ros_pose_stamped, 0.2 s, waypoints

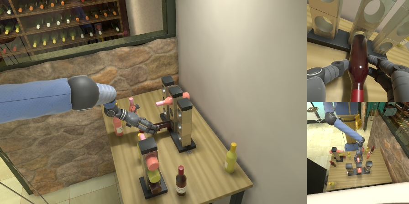R 915 113 78, 78 -22 -59, -1 -94 34, 39, tips 0 -31 176, 15 31 178, -15 31 178. Base. Camera 688 -831 1010, 20 77 -61, 95 -31 -8
pose: {position: {x: 0.9148, y: 0.1130, z: 0.0780}, orientation: {x: 0.887, y: 0.071, z: 0.428, w: 0.156}}
gripper: {position: 0.0391}
thumb: {thumb_x: 0.0000, thumb_y: -0.0308, thumb_z: 0.1763}
index: {index_x: 0.0152, index_y: 0.0310, index_z: 0.1778}
middle: {middle_x: -0.0152, middle_y: 0.0307, middle_z: 0.1777}
base: {forward: 0.0000, left: 0.0000, turn_left: 0.000}

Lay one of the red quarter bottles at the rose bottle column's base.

pose: {position: {x: 0.9196, y: 0.1127, z: 0.0789}, orientation: {x: 0.881, y: 0.075, z: 0.440, w: 0.155}}
gripper: {position: 0.0241}
thumb: {thumb_x: 0.0000, thumb_y: -0.0109, thumb_z: 0.1697}
index: {index_x: 0.0152, index_y: 0.0142, index_z: 0.1720}
middle: {middle_x: -0.0152, middle_y: 0.0146, middle_z: 0.1734}
